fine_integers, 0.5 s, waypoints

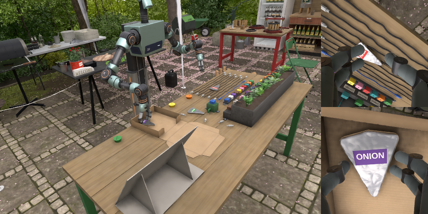R 392 -481 27, 0 0 -100, -16 99 0, 63, tips 0 -46 145, 12 38 147, -12 31 147. L 425 299 152, 31 -14 -94, -36 90 -25, 30, tips 0 24 146, 12 -23 147, -12 -23 147. Base. Camera 1305 -1395 832, -56 67 -48, 79 61 -8
39239,-48067,2746,-2561,31292,-17,6307,0,-4583,14519,1151,3783,14651,-1152,3086,14679,42472,29862,15154,-5863,27896,-2914,3001,0,2419,14577,1151,-2263,14650,-1151,-2320,14670,0,0,0

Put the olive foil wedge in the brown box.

41230,-45165,9308,-2431,31340,53,9550,0,-5646,14541,1152,5522,14656,-1151,5515,14678,42469,29847,15162,-5865,27900,-2917,2984,0,2412,14581,1151,-2292,14618,-1152,-2286,14662,1,-1,0
